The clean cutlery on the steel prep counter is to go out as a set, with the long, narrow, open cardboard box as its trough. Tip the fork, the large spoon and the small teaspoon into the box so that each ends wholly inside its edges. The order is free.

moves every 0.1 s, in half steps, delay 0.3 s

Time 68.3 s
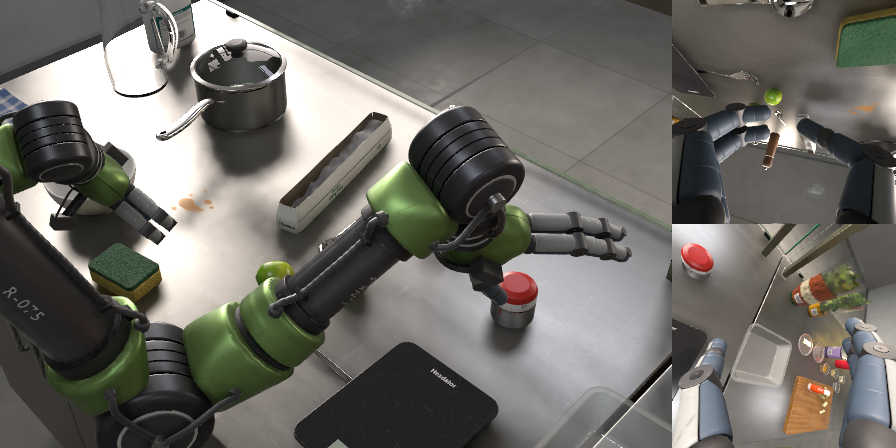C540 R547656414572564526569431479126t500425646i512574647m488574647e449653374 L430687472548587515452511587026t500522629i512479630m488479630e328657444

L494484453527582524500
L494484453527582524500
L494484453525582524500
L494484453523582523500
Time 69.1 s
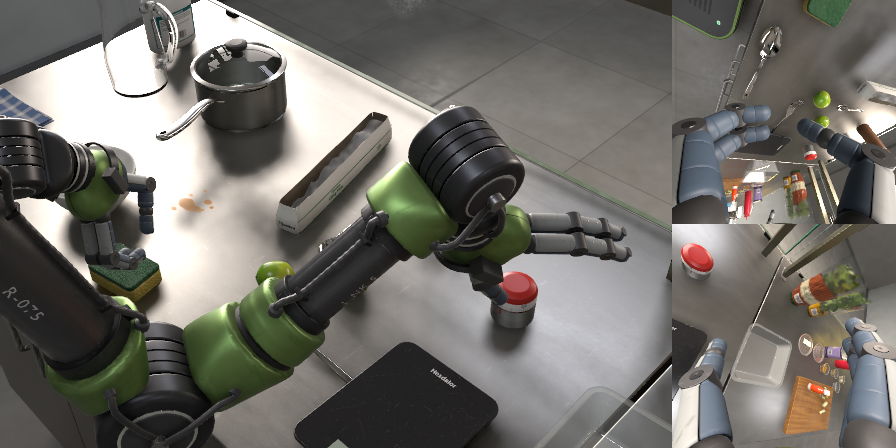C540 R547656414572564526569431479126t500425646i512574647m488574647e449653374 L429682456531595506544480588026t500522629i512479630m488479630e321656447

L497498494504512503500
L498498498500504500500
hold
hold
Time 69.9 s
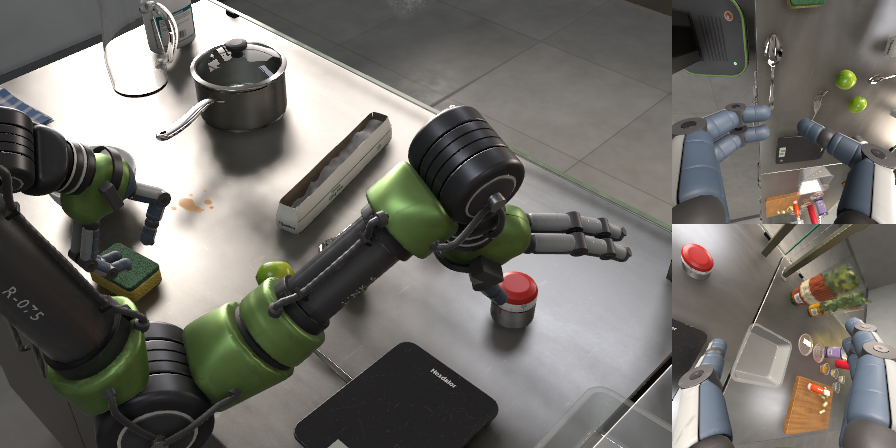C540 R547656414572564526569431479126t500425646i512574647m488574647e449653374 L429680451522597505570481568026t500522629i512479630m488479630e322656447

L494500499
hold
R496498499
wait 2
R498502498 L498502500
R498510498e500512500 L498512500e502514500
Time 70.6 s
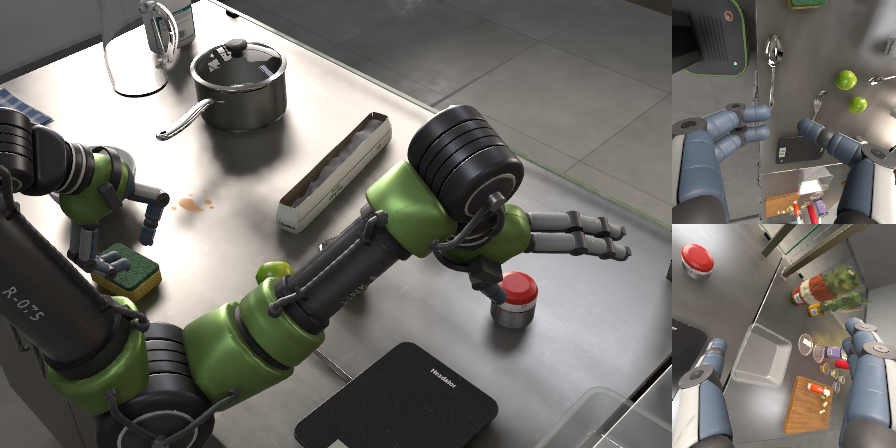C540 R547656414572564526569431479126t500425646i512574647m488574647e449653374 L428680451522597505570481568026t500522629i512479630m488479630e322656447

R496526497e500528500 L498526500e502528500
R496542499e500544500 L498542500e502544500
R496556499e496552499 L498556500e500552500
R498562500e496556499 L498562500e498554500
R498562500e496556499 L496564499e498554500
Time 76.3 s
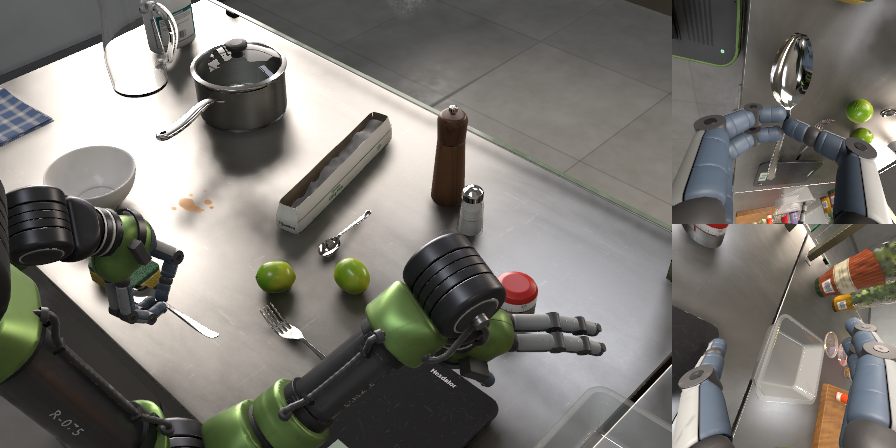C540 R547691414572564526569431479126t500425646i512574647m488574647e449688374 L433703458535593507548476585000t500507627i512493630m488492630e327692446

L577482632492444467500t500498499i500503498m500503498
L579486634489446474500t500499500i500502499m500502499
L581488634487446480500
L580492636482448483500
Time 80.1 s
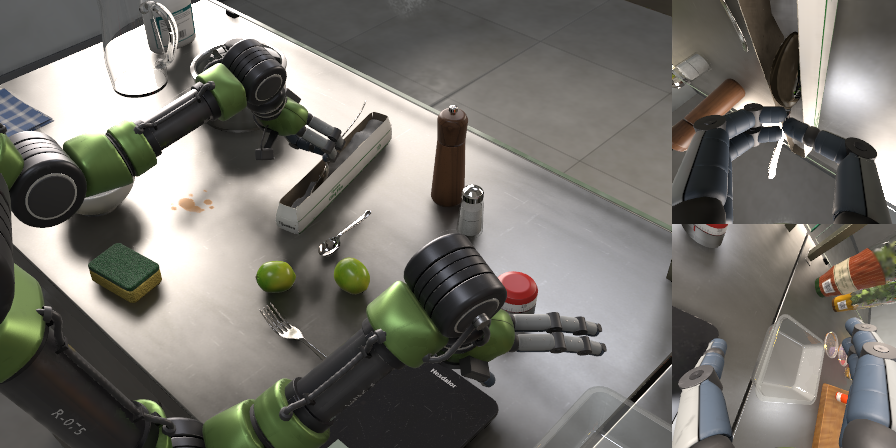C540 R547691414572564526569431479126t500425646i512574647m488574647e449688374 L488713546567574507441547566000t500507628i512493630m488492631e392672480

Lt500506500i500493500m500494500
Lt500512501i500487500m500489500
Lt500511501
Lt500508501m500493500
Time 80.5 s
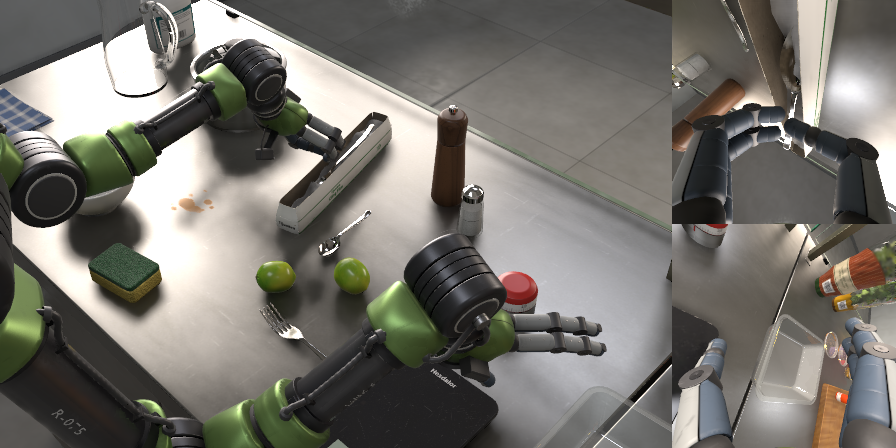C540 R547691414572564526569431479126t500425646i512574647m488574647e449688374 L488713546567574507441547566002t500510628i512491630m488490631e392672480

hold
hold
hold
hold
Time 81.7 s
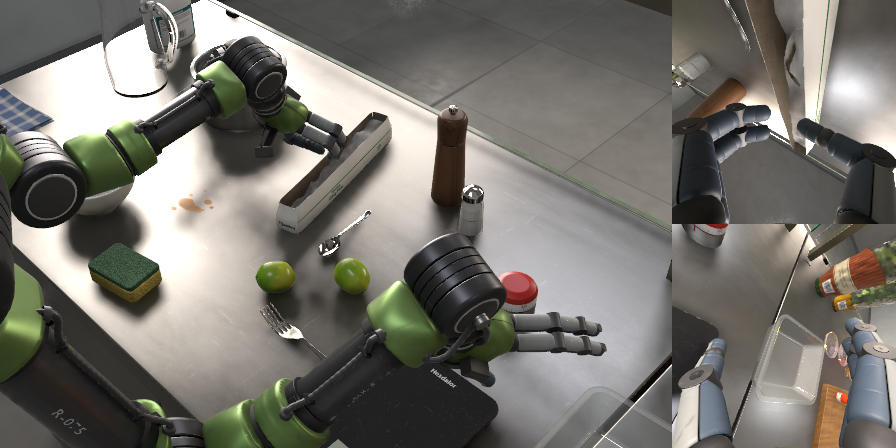C540 R547691414572565526569431479126t500425646i512574647m488574647e449688374 L488709546566575509441544567025t500522629i512479630m488479631e392672478

L482498350564548521500
L479508342558556518500
L477512340550560515500
L477512340543564514500
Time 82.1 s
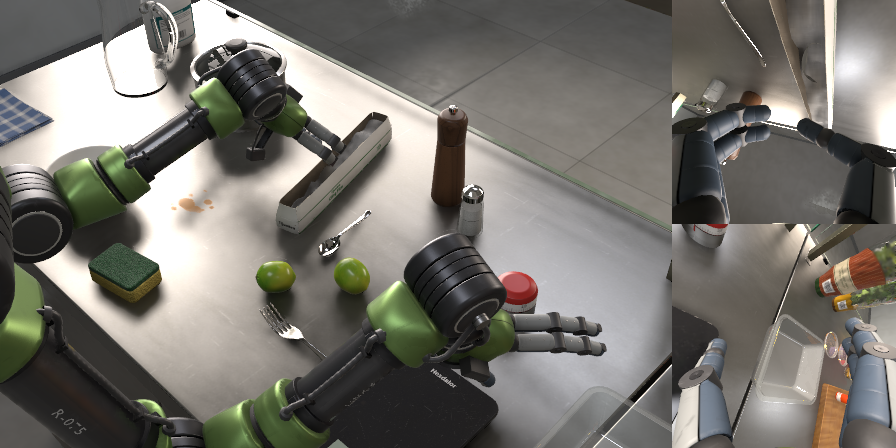C540 R547691414572565526569431479126t500425646i512574647m488574647e449688374 L486702529559577523451511587025t500522629i512479630m488479631e385681463

L477512341536566515500
L477510341530568518500
L479510342525570524500
L481510344520572531500
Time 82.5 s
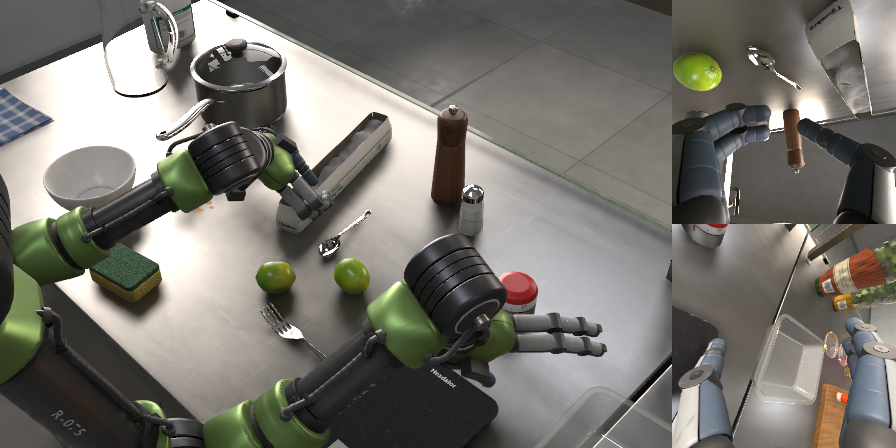C540 R547691414572564526569431479126t500425646i512574647m488574647e449688374 L483704502560576525483481597025t500522629i512479630m488479631e370689450

L482516350519570541500
L485522359516568549500
L488536377515560556500
L491544400512554562500
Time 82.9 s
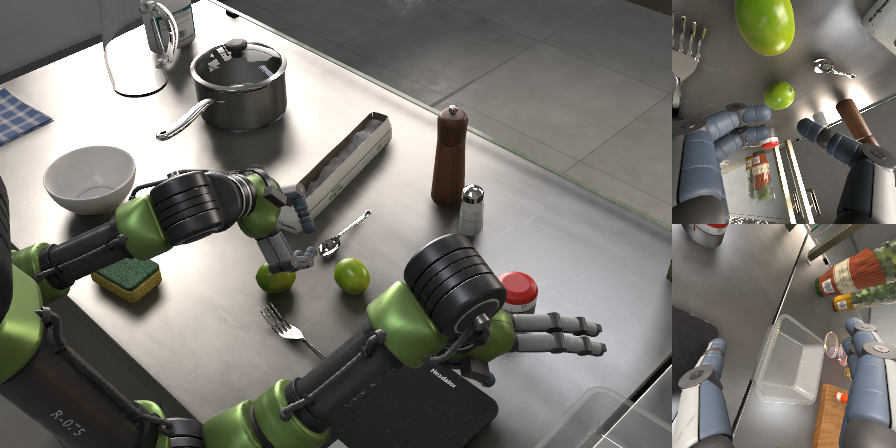C540 R547691414572564526569431479126t500425646i512574647m488574647e449688374 L480706476556582513525468591025t500522629i512479630m488479631e362691445

L495538433507540549500
L495522465504522531500
L496508487
L496502497499502504500
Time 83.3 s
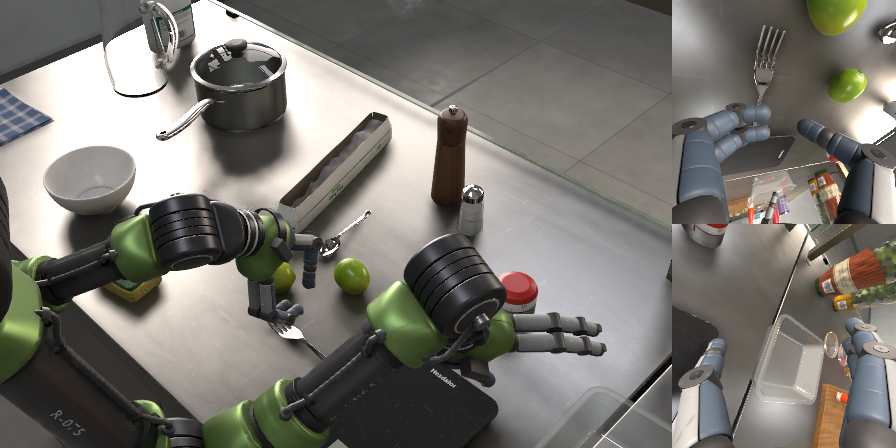C540 R547691414572564526569431479126t500425646i512574647m488574647e449688374 L478713456530595506563475574025t500522629i512479630m488479631e369690443

L496500499
hold
L500502500499500504500
L504512499498500516500
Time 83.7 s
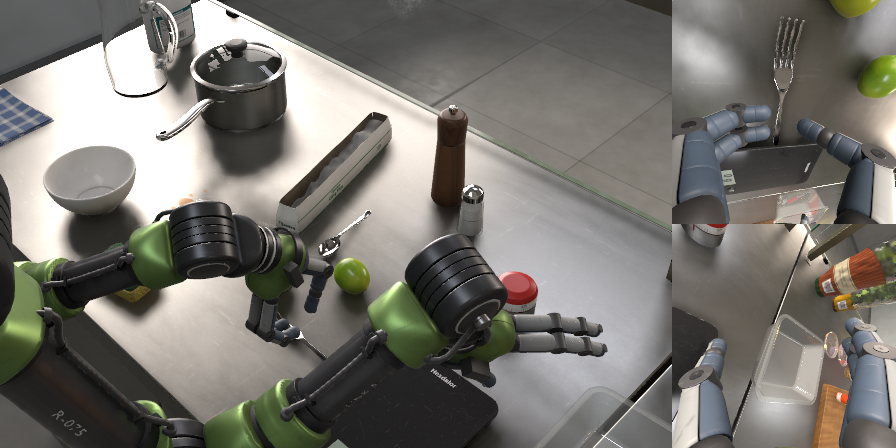C540 R547691414572564526569431479126t500425646i512574647m488574647e449688374 L478715453522597505570481569025t500522629i512479630m488479631e371689443

L510522497498500528500
L515530496497500536500
L515536496497498538500
L511540495498498532500
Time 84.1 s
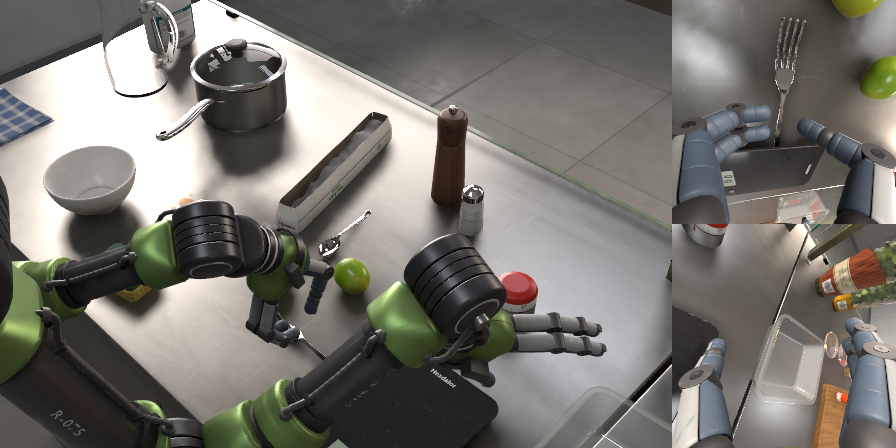C540 R547691414572564526569431479126t500425646i512574647m488574647e449688374 L478716453517598504571485569025t500522629i512479630m488479631e375688443

L505542497499500524500
L500538498498500514500
L498528500
L498516500
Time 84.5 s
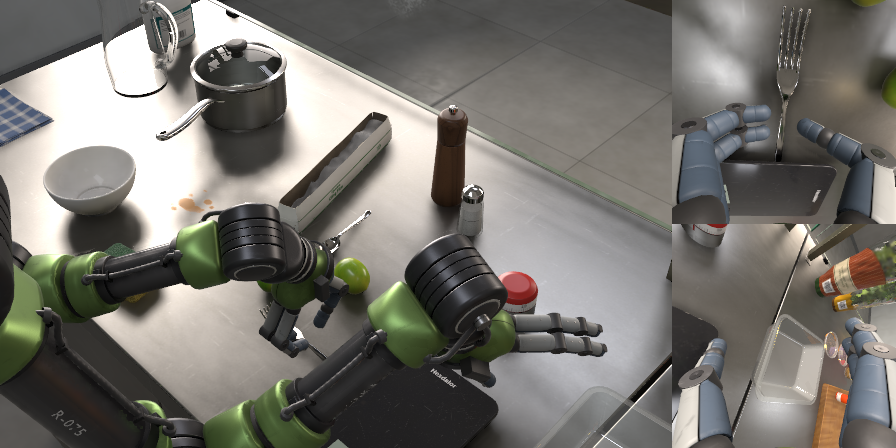C540 R547691414572565526569431479126t500425646i512574647m488574647e449688374 L480722452497600503571500570025t500522629i512479630m488479631e385683442

hold
hold
hold
Lt500499500i500501500m500502500
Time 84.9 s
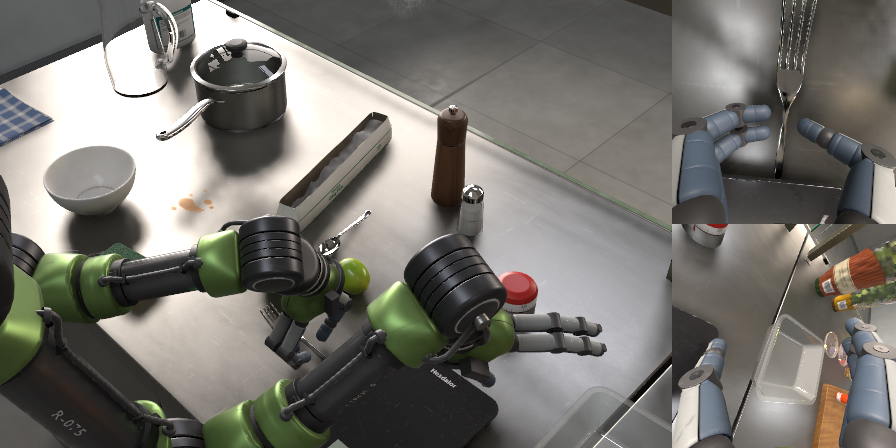C540 R547691414572564526569431479126t500425646i512574647m488574647e449688374 L480727452493600502572504570025t500522629i512479630m488479631e386683442

Lt500495500i500505500m500505500
Lm500505500
Lt500495500i500505500m500505500
Lt500495500i500505500m500505500
Lt500495500i500505500m500505500
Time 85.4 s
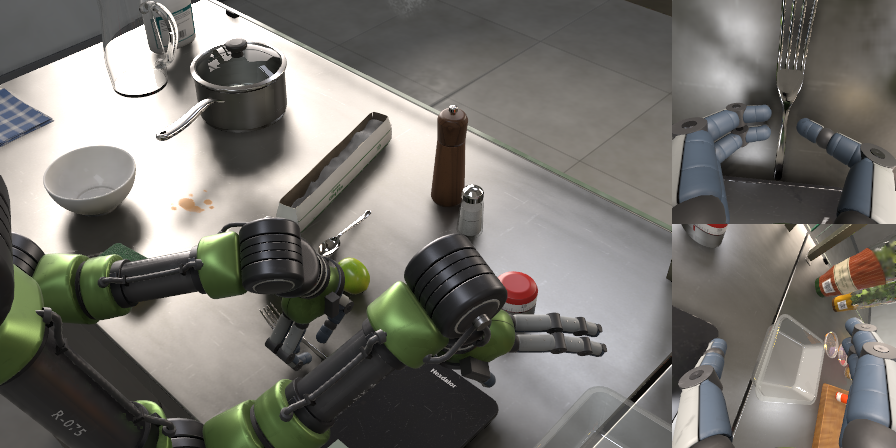C540 R547691414572565526569431479126t500425646i512574647m488574647e449688374 L481727452493600502572504570021t500519629i512481630m488482631e386683442

Lt500495500i500505500m500505500
Lt500495500i500505500m500505500
Lt500495500i500505500m500505500
Lt500495500i500505500m500505500
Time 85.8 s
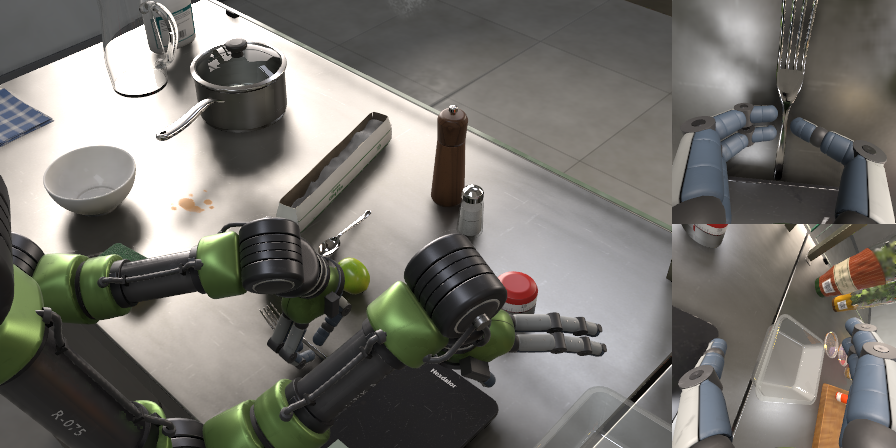C540 R547691414572565526569431479126t500425646i512574647m488574647e449688374 L481727452493600502571504570009t500513629i512487630m488487631e386683442

Lt500501500i500505500m500500499
Lt500498498i500502499m500503498
Lt500497497i500502498
Lt500495497m500503499
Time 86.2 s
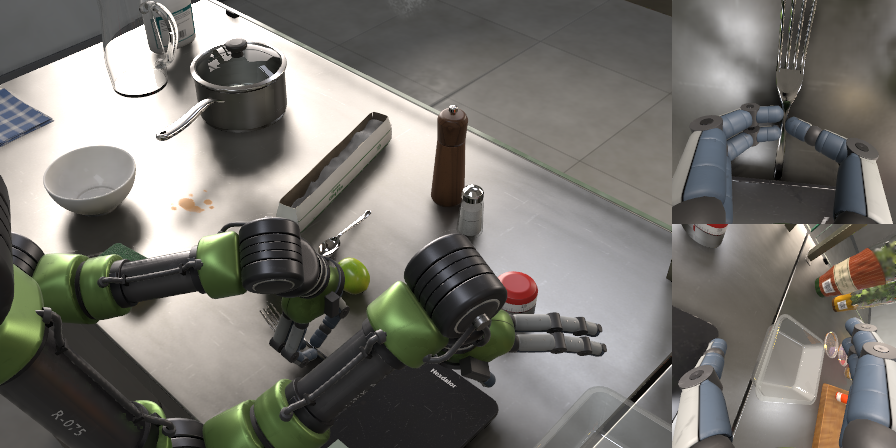C540 R547691414572564526569431479126t500425646i512574647m488574647e449688374 L481727452493600502572504570001t500509630i512491631m488491632e386683442

Lt500496498
Lt500497499
hold
Li500502499
hold
Lt500497499i500503499m500504498
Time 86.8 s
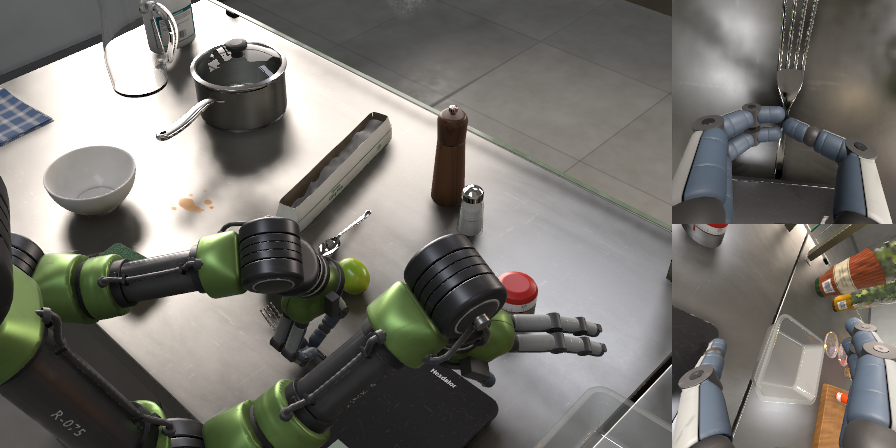C540 R547691414572564526569431479126t500425646i512574647m488574647e449688374 L481727452493600502572504570000t500507628i512492630m488491631e386683442

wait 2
L498484500t500496498i500504498m500505497
L498464500501498496500
L496438499501490478500t500495497i500505497m500506496
L494418499502482458500
L490402501500470441500t500493496i500505497m500507496
L487390504497462433500i500506497m500505498
L489382521491454432500
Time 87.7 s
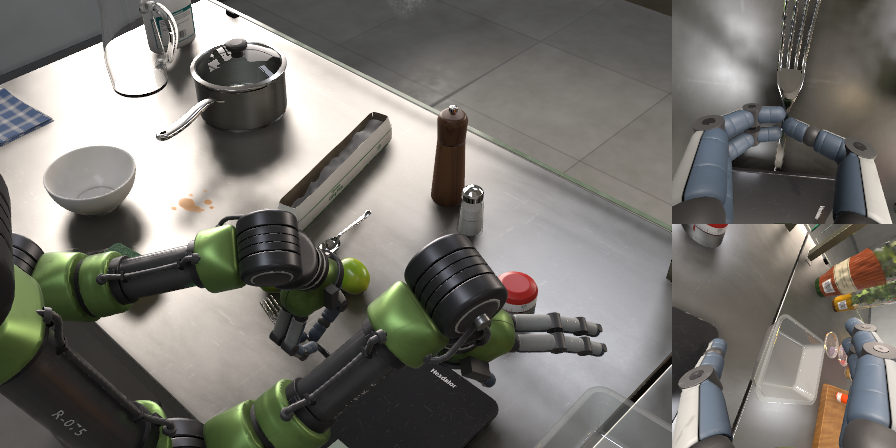C540 R547691414572565526570431479126t500425646i512574647m488574647e449688374 L481721452499600503570499572000t500507628i512492630m488492630e383684442

L494380544489448434500t500498500i500503499m500501501
L501398581486446440500t500500501i500502500m500499502
L507422614485444446500m500499501
L509448639486442456500
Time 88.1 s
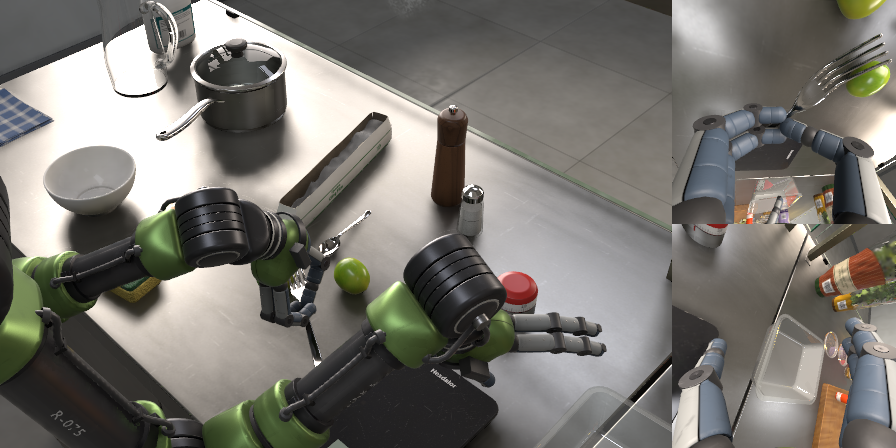C540 R547691414572564526569431479126t500425646i512574647m488574647e449688374 L480703454534594504548479585000t500505627i512493630m488497628e373688442

L510466649485442464500
L511478655483442474500
L513484655482444481500
L515490657479444489500
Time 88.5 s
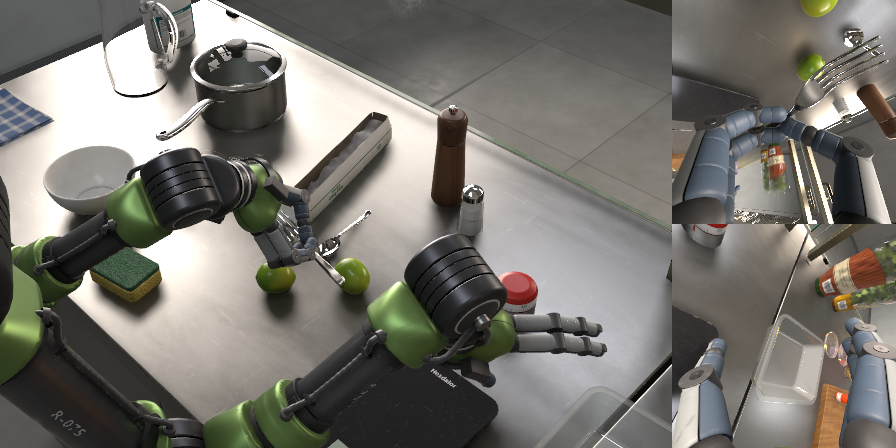C540 R547691414572565526569431479126t500425646i512574647m488574647e449688374 L482690472558580512511478597000t500505628i512494631m488496629e372689446

L515492657476444495500
L515496657474444500500
L515500657471442506500
L515504657469444508500
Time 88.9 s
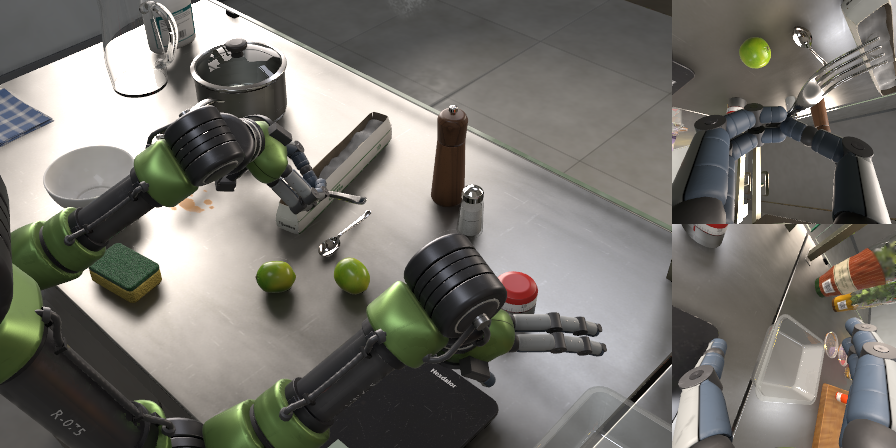C540 R547691414572564526569431479126t500425646i512574647m488574647e449688374 L485688498561576522478489597000t500505628i512494631m488496629e381685453

L513510655464444509500
L512520649462446511500
L512532637460450511500
L509544610462458511500
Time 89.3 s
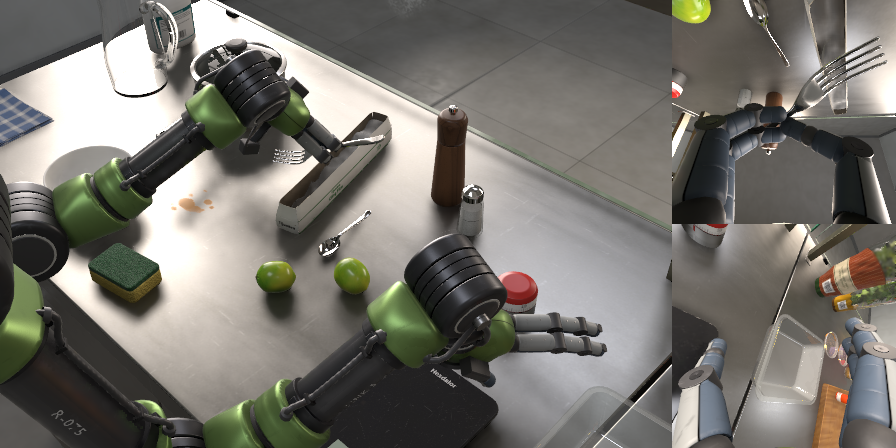C540 R547691414572565526569431479126t500425646i512574647m488574647e449688374 L489689524551582527448504585000t500505628i512494631m488496629e397673467

L503548581466466510500
L498536546477478507500
L495518520487488504500
hold
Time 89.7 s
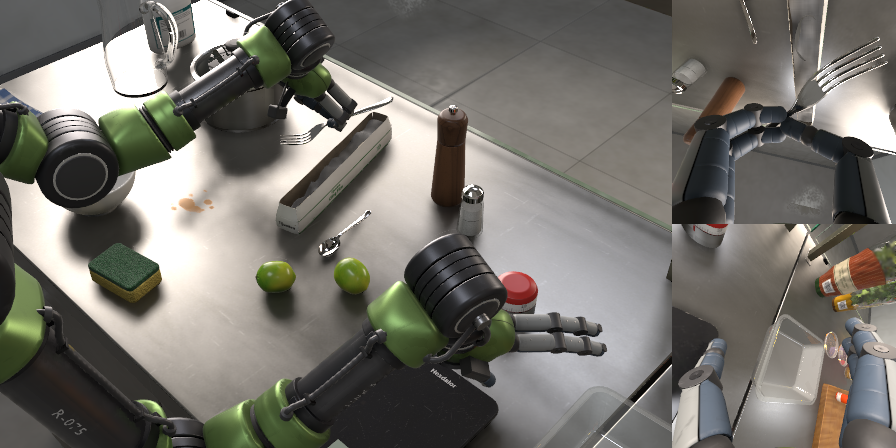C540 R547691414572565526569431479126t500425646i512574647m488574647e449688374 L491695546539590520426517566000t500505628i512494631m488496629e409655482

hold
hold
hold
L494502497495486495500
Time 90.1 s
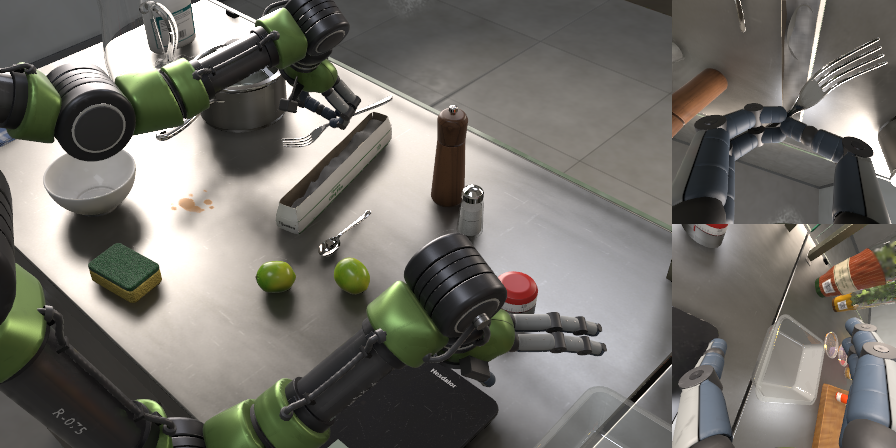C540 R547691414572564526569431479126t500425646i512574647m488574647e449688374 L491699550535592516421520558000t500505628i512494631m488496629e411649486

L491506493491470493500
L487508490487458490500
L485510488485454490500
L485510488483454490500
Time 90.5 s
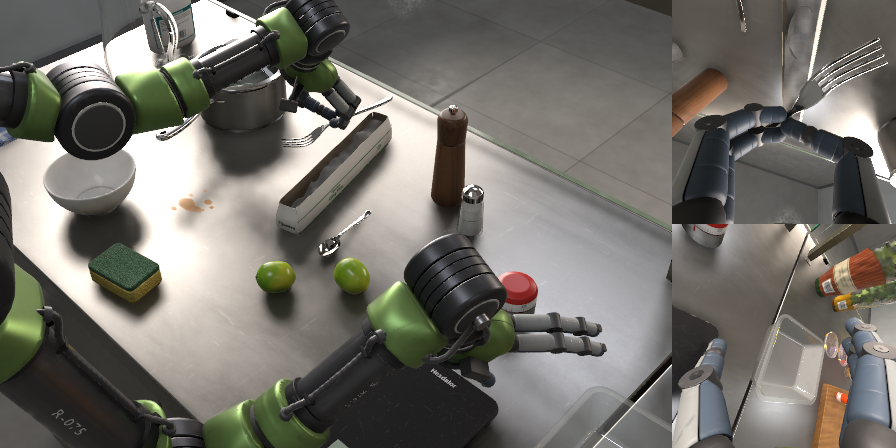C540 R547691414572565526569431479126t500425646i512574647m488574647e449688374 L491699550535592516419521555000t500505628i512494631m488496629e411649486

L485510488483454490500
L485510490483454490500
L485510490483454490500
L485514490484454488500
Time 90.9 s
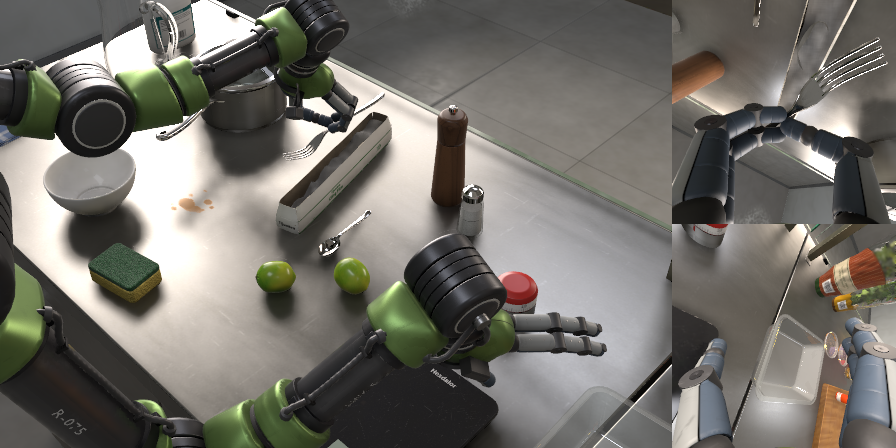C540 R547691414572564526569431479126t500425646i512574647m488574647e449688374 L489701548536592517410530531000t500505628i512494631m488496629e411648487

L485520488485456490500
L487536490487464492500
L491548493491476495500
L493552495495486495500
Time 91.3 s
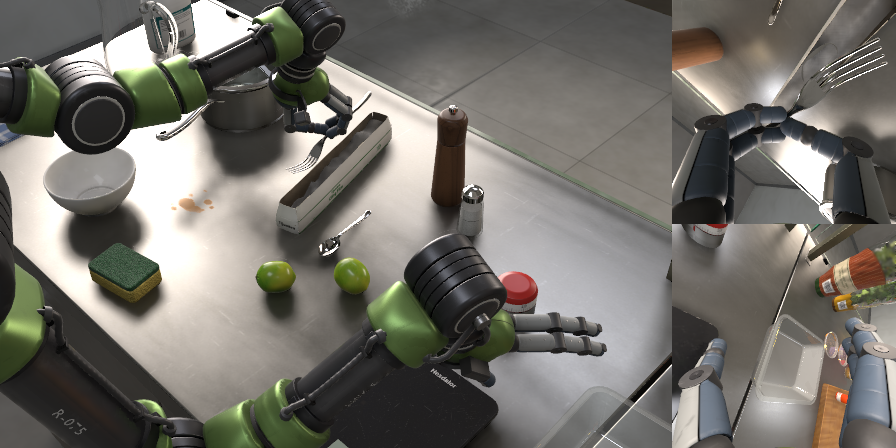C540 R547691414572565526569431479126t500425646i512574647m488574647e449688374 L487703547537591519407537503000t500505628i512494631m488496629e410649488

L494546497
L496530497
Lt500499499
hold
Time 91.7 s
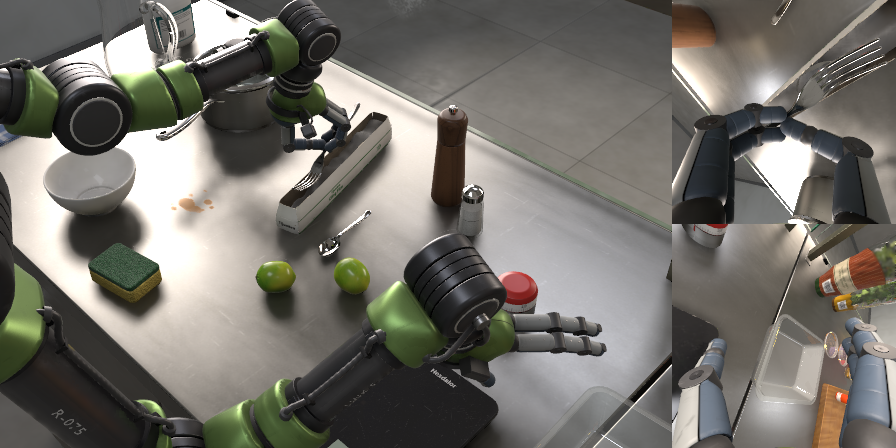C540 R547691414572565526569431479126t500425646i512574647m488574647e449688374 L486711545537591520409540488000t500505628i512494631m488496629e409650488

L496498499
hold
hold
hold
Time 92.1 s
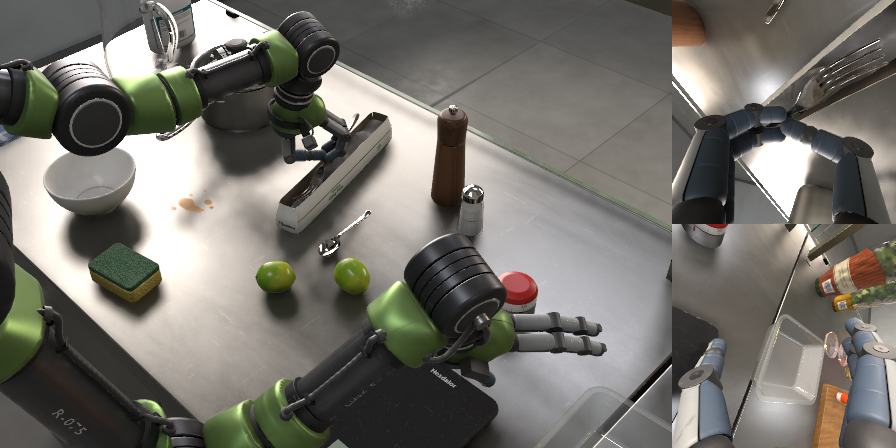C540 R547691414572564526569431479126t500425646i512574647m488574647e449688374 L487714545538590520409540488000t500505628i512494631m488496629e409649488

hold
L494496499
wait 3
Li500501499
Lt500504500i500497499m500496500
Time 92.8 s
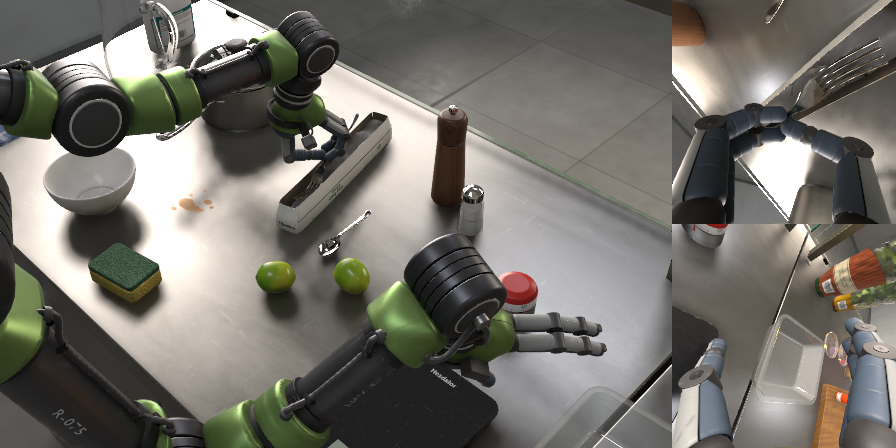C540 R547691414572565526569431479126t500425646i512574647m488574647e449688374 L486714546538590520409540488000t500505628i512494631m488496629e409650488

Lt500511501i500490500m500489501
Lt500514501i500488500m500487501
Lt500513501i500487500m500486501
Li500490500m500488501
Li500494500m500494501
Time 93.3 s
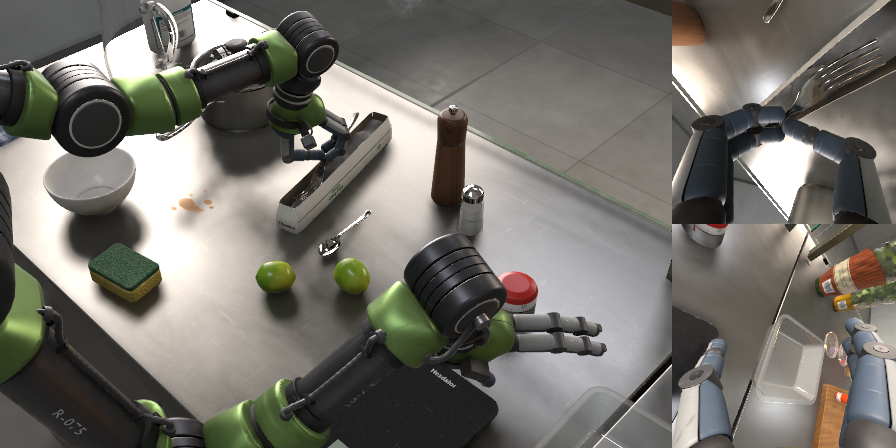C540 R547691414572565526569431479126t500425646i512574647m488574647e449688374 L486714546538591520409540488005t500512629i512488630m488490629e409650488

Li500499500
Lm500501500
Lm500501500
hold
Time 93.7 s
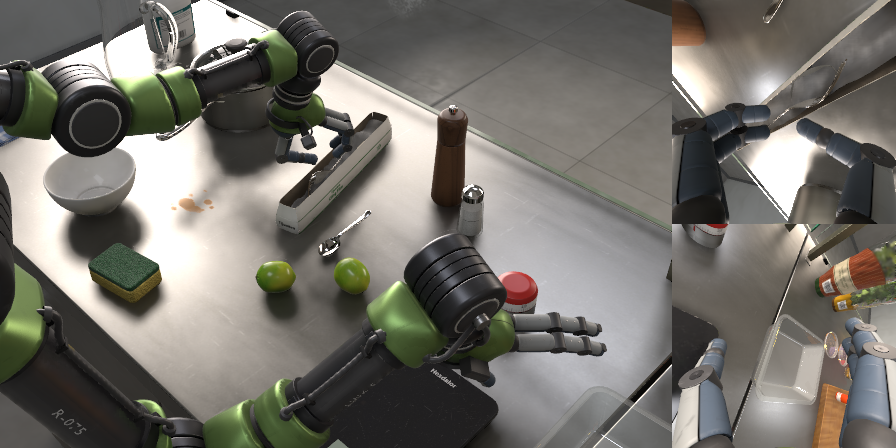C540 R547691414572564526569431479126t500425646i512574647m488574647e449688374 L486714546538591520409540488027t500522629i512477631m488478631e409650488

hold
L496494497
L496472497500496498500
L497448494499488494500
L498438488492468485500
L497446477485448476500
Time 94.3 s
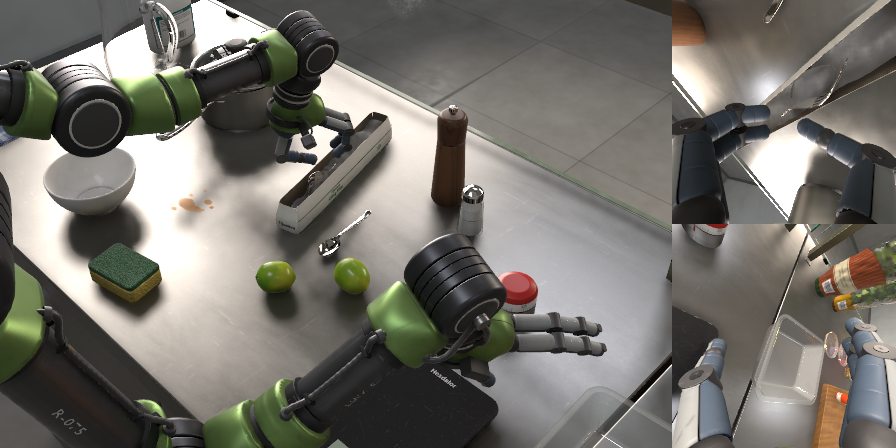C540 R547691414572565526569431479126t500425646i512574647m488574647e449688374 L486713545538590520409540487026t500522629i512478630m488479631e409650488

L498464467480436467500
L499478460479430463500
L500490454472430468500
L500498452465430473500
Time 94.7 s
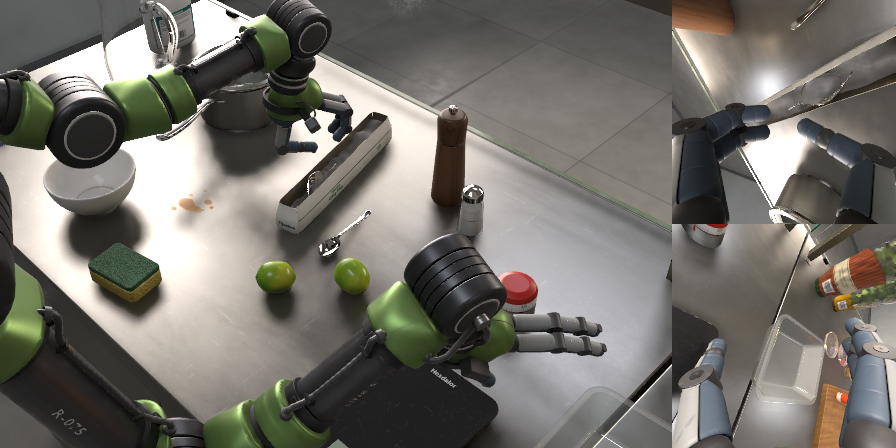C540 R547691414572565526569431479126t500425646i512574647m488574647e449688374 L487704543543587524421549464026t500522629i512478630m488479631e405656487

L503502450459430478500
L503506450457430478500
L503508448457430478500
L503508448457430478500
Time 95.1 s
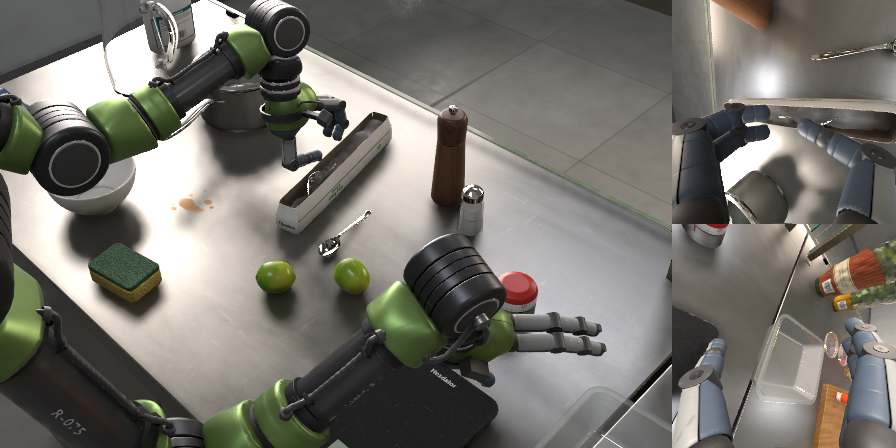C540 R547691414572564526569431479126t500425646i512574647m488574647e449688374 L487703535546584528451551429026t500522629i512478630m488479631e400663484

L501508448456430480500
L501506450454430482500
L503508450454430486500
L502508452453430490500
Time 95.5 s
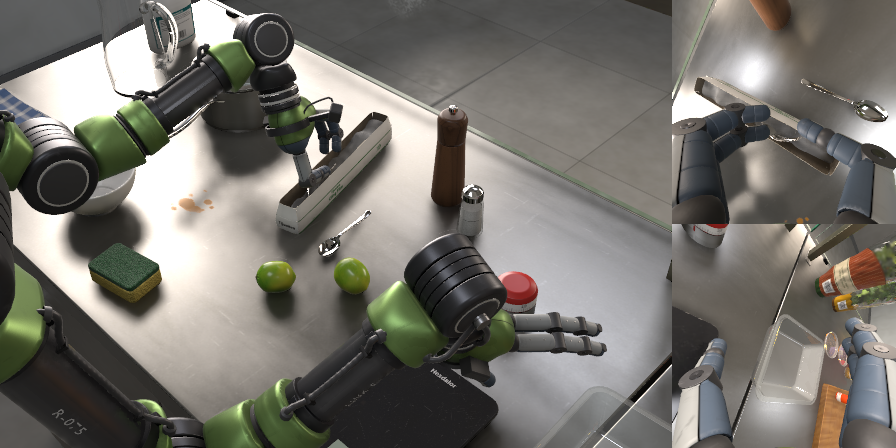C540 R547691414572565526569431479126t500425646i512574647m488574647e449688374 L488704527546585526490534406026t500522629i512478630m488479631e395669480

L504514452454428496500
L504518456456428500500
L503524460457428504500
L503530466458428509500
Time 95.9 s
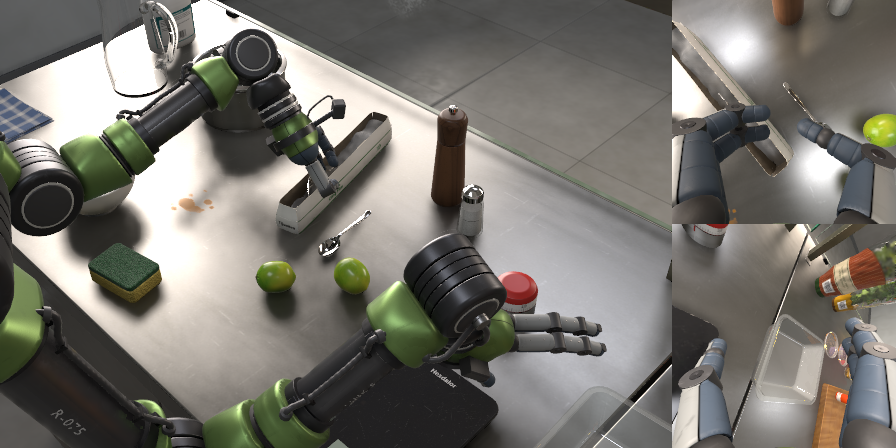C540 R547691414572565526569431479126t500425646i512574647m488574647e449688374 L489706519542589521531508405026t500522629i512478630m488479631e390674476

L503534474460426515500
L503536480463430519500
L502526488474450517500
hold
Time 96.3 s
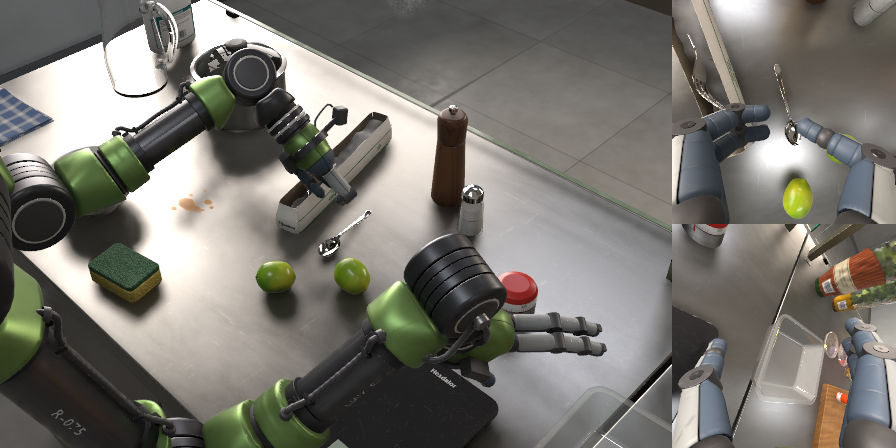C540 R547691414572564526569431479126t500425646i512574647m488574647e449688374 L490711513530594514567490426026t500522629i512478630m488479631e389676473

hold
hold
hold
hold
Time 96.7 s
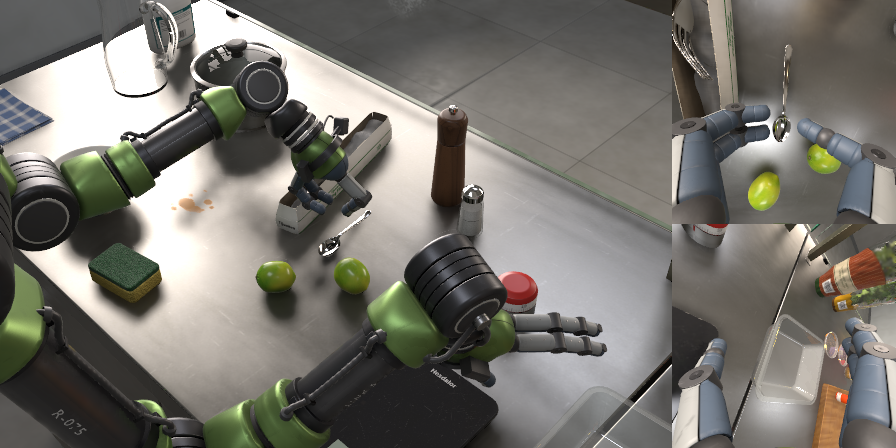C540 R547691414572565526569431479126t500425646i512574647m488574647e449688374 L490715511520598508582488444026t500522629i512478630m488479631e391675473

L500510500496502514500t500499500i500501500m500501500
L506520499492502527500t500496498i500503499m500503499
L510528499487504537500t500498500i500501500m500501500
L510532499487502539500t500495498i500504499m500504499
L506538499489502535500t500501501i500501500m500501500
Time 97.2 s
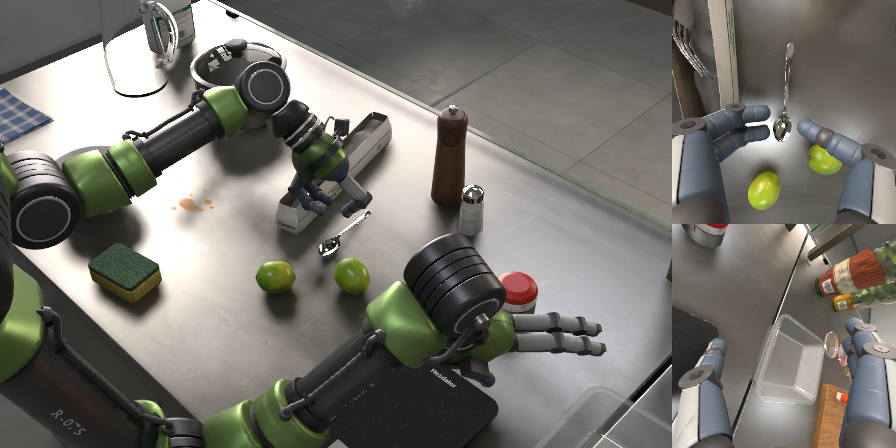C540 R547691414572564526569431479126t500425646i512574647m488574647e449688374 L490716511514599506582492444024t500521629i512479630m488480631e394673474

L505542497492502527500
L501538496494502517500i500499501m500499501
L496532497
Lm500499500
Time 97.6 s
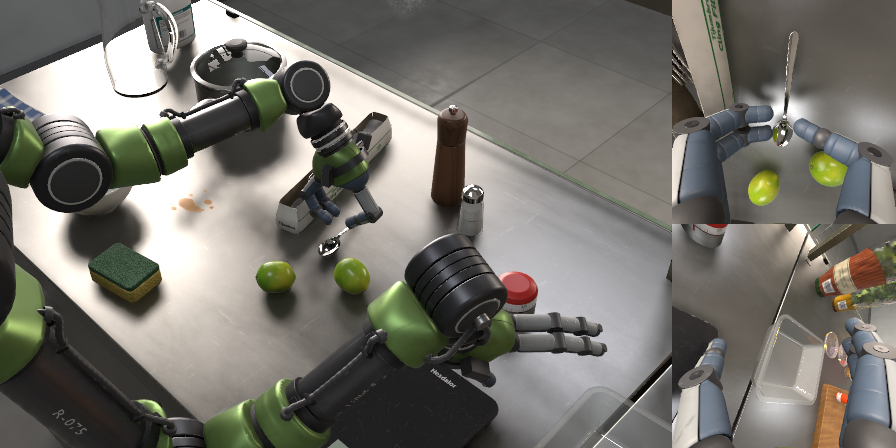C540 R547691414572565526569431479126t500425646i512574647m488574647e449688374 L492723511494600500582505443020t500519629i512481630m488482630e405661479

hold
hold
hold
L498500500t500496500i500504500m500504500
